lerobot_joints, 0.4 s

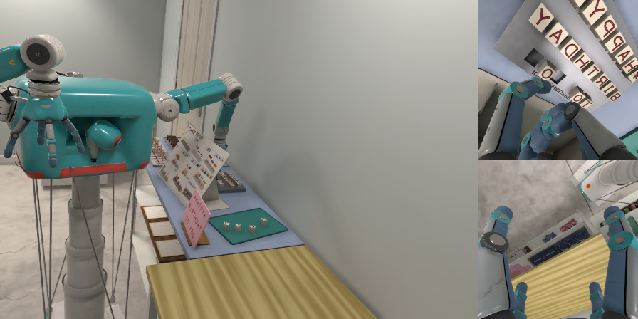R joints 92 52 -50 93 104 -116 -24, 442 -197 442, 0 0 -100, 0 100 0, 126, tips 0 -73 123, 72 0 123, 0 72 123, -72 0 123. L joints 2 110 -122 95 62 41 -81, -112 668 76, 13 -3 -99, 20 98 0, 0, tips 0 -24 80, 20 0 123, 0 5 97, -20 0 123. Torso joints 536. Base. Camera 1288 -327 759, -73 59 -34, 58 80 15
{"right_j1.pos": 91.8, "right_j2.pos": 51.8, "right_j3.pos": -49.7, "right_j4.pos": 93.3, "right_j5.pos": 103.6, "right_j6.pos": -115.5, "right_j7.pos": -24.1, "right_grip.pos": 100, "right_thumb_x.pos": 0.0, "right_thumb_y.pos": -72.6, "right_thumb_z.pos": 123.2, "right_index_x.pos": 72.4, "right_index_y.pos": 0.0, "right_index_z.pos": 123.3, "right_middle_x.pos": 0.0, "right_middle_y.pos": 72.4, "right_middle_z.pos": 123.3, "right_ring_x.pos": -72.4, "right_ring_y.pos": 0.0, "right_ring_z.pos": 123.3, "left_j1.pos": 1.5, "left_j2.pos": 110.5, "left_j3.pos": -121.9, "left_j4.pos": 95.2, "left_j5.pos": 62.3, "left_j6.pos": 41.1, "left_j7.pos": -80.5, "left_grip.pos": 0, "left_thumb_x.pos": 0.0, "left_thumb_y.pos": -23.9, "left_thumb_z.pos": 79.6, "left_index_x.pos": 20.3, "left_index_y.pos": 0.0, "left_index_z.pos": 123.4, "left_middle_x.pos": 0.0, "left_middle_y.pos": 5.2, "left_middle_z.pos": 96.9, "left_ring_x.pos": -20.0, "left_ring_y.pos": 0.0, "left_ring_z.pos": 123.1, "t1.pos": 536.4, "forward.pos": 0.0, "left.pos": 0.0, "turn_left.pos": 0.0}

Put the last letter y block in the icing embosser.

{"right_j1.pos": 91.8, "right_j2.pos": 51.7, "right_j3.pos": -49.8, "right_j4.pos": 93.2, "right_j5.pos": 103.6, "right_j6.pos": -115.5, "right_j7.pos": -24.1, "right_grip.pos": 100, "right_thumb_x.pos": 0.0, "right_thumb_y.pos": -72.5, "right_thumb_z.pos": 123.2, "right_index_x.pos": 72.3, "right_index_y.pos": 0.0, "right_index_z.pos": 123.3, "right_middle_x.pos": 0.0, "right_middle_y.pos": 72.3, "right_middle_z.pos": 123.3, "right_ring_x.pos": -72.3, "right_ring_y.pos": 0.0, "right_ring_z.pos": 123.3, "left_j1.pos": 2.8, "left_j2.pos": 119.8, "left_j3.pos": -107.6, "left_j4.pos": 98.2, "left_j5.pos": 32.7, "left_j6.pos": 33.8, "left_j7.pos": -63.7, "left_grip.pos": 0, "left_thumb_x.pos": 0.0, "left_thumb_y.pos": -23.5, "left_thumb_z.pos": 84.3, "left_index_x.pos": 19.9, "left_index_y.pos": 0.0, "left_index_z.pos": 123.3, "left_middle_x.pos": 0.0, "left_middle_y.pos": 12.0, "left_middle_z.pos": 85.3, "left_ring_x.pos": -20.6, "left_ring_y.pos": 0.0, "left_ring_z.pos": 123.0, "t1.pos": 536.4, "forward.pos": 0.0, "left.pos": 0.0, "turn_left.pos": 0.0}
